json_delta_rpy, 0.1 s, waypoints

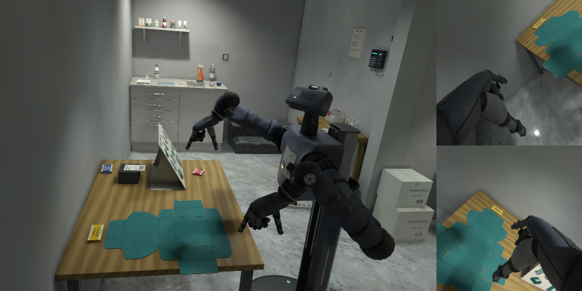R 508 24 396, 0 0 -100, 100 0 0, 72, tips 15 -12 123, 16 105 124, 6 43 75, -10 40 66, -21 39 60. L 371 480 308, -1 -1 -100, -99 12 1, 72, tips 15 12 123, 16 -105 124, 6 -43 75, -10 -40 66, -21 -39 60. Base. Camera 654 1284 861, -16 -93 -34, -99 14 8

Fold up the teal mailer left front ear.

{"right": {"position": {"x": 0.1, "y": 0.5, "z": -0.1}, "grip": 0.74, "thumb": {"thumb_x": -0.2, "thumb_y": 0.3, "thumb_z": 0.1}, "index": {"index_x": 0.1, "index_y": 0.2, "index_z": 0.4}, "middle": {"middle_x": 0.0, "middle_y": 0.0, "middle_z": -0.1}, "ring": {"ring_x": -0.7, "ring_y": -0.4, "ring_z": 0.5}, "little": {"little_x": 0.7, "little_y": -0.8, "little_z": 0.2}}, "left": {"position": {"x": 21.8, "y": -30.6, "z": -33.3}, "rotation": {"roll": -0.9, "pitch": 0.1, "yaw": -9.8}, "grip": 0.74, "thumb": {"thumb_x": -0.1, "thumb_y": -0.3, "thumb_z": 0.1}, "index": {"index_x": 0.8, "index_y": -0.2, "index_z": 0.4}, "middle": {"middle_x": -0.1, "middle_y": 0.0, "middle_z": 0.8}, "ring": {"ring_x": -0.1, "ring_y": -0.1, "ring_z": -0.1}, "little": {"little_x": 0.1, "little_y": -0.6, "little_z": -0.1}}}
